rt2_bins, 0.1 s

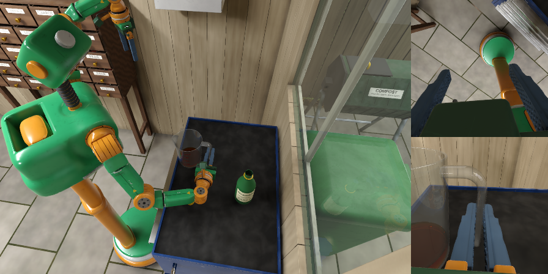R 437 -234 78, 72 68 -14, 68 -73 -4, 9. L 337 181 388, 0 0 -100, 0 -100 0, 80. Camera 64 -731 976, 35 50 -79, 81 -59 -1

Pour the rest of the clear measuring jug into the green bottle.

0 128 128 133 128 128 128 255 128 128 128 128 128 128 0
